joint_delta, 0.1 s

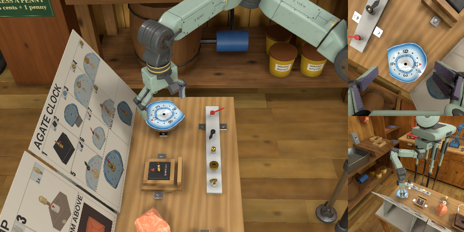R joints 20 108 -90 89 -72 91 -75, 719 240 68, 0 0 -100, 58 81 0, 120. Torso joints 618. Camera 347 964 899, 29 -62 -73, -93 -37 -5

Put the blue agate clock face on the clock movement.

R494483484500483483501501
